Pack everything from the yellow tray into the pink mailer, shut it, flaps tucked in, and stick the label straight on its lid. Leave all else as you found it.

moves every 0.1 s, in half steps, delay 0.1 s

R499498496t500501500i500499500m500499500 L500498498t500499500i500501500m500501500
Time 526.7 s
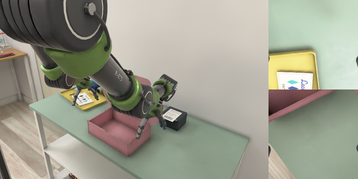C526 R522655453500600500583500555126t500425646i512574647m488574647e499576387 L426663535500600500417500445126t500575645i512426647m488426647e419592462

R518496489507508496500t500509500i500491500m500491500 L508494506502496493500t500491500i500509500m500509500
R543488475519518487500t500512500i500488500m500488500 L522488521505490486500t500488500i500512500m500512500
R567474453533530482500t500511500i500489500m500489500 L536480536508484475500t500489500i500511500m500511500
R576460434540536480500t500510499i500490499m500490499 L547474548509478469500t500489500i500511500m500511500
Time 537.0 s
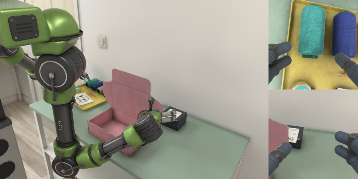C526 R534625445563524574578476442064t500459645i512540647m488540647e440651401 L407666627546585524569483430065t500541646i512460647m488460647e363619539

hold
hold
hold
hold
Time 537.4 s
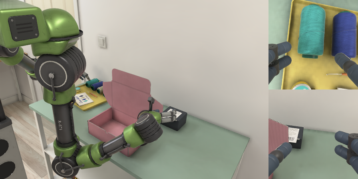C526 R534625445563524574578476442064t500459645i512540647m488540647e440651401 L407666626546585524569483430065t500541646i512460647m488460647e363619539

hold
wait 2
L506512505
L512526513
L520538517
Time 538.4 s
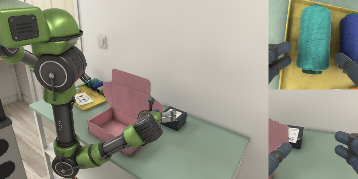C526 R534625445563524574578476442064t500459645i512540647m488540647e440651401 L412676631546585524569482430065t500541646i512460647m488460647e366608547

hold
hold
L500498497t500496500i500504500m500504500
L500498497500498500500t500495500i500505500m500505500
Li500505500
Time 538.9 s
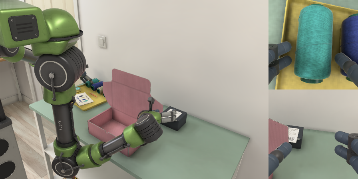C526 R534625445563524574578476442064t500459645i512540647m488540647e440651401 L413678631546585524569483430062t500540646i512461647m488461646e366606548

L500498497t500495500i500505500m500505500
L500498497t500495500i500505500m500505500
Lt500499500i500501500m500501500
Lt500496499i500503500m500503500
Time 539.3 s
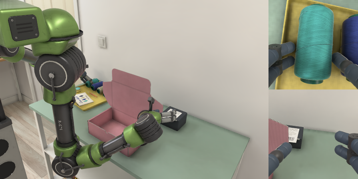C526 R534625445563524574578476442064t500459645i512540647m488540647e440651401 L413678631546585524570482430051t500535646i512466647m488467647e366606548

Lt500491498i500506499m500506499
Lt500486497i500509498m500510498
Li500509498
Lt500487497i500510498m500511498
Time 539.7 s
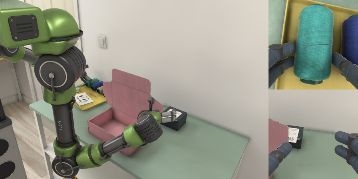C526 R534625445563524574578476442064t500459645i512540647m488540647e440651401 L413678631546585524570482430048t500533645i512468646m488468646e366606548

Lt500488498m500510499
Lt500489498i500509499
Li500508499m500509499
Lt500490498
Lm500508498
L498494496t500491499i500507499
L494472492
L489450485501500498500
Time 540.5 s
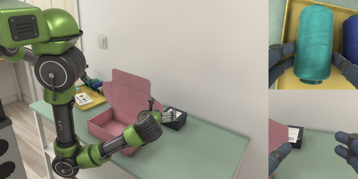C526 R534625445563524574578476442064t500459645i512540647m488540647e440651401 L412678631546586524570482431048t500533645i512468647m488468646e366608547

L488436461m500507499
L492434435
L495440410500498497500t500492499i500506499
L502450383501498496500
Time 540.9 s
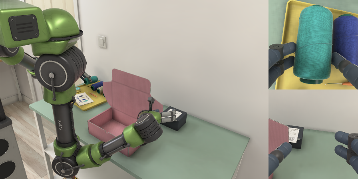C526 R534625445563524574578476442064t500459645i512540647m488540647e440651401 L411668624546585525570482431048t500533645i512468647m488467646e364624534

L507460362500496494500
L511466347501496493500m500507499
L512466343499496492500
L511468342
